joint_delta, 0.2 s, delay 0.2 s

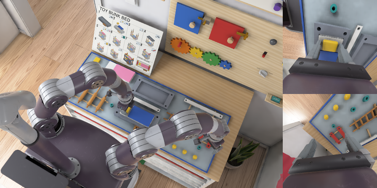R joints 44 35 21 89 0 35 -14, 366 -485 869, 0 0 -100, 50 87 0, 94. L joints -34 34 42 85 1 18 -57, 371 -20 772, 0 -1 -100, 100 0 0, 56. Torso joints 683. Base. Camera -105 -379 2188, 38 21 -90, 47 -88 -1

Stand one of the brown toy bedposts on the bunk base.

R500499500501500500500500 L504461489525486534539500 B500500500
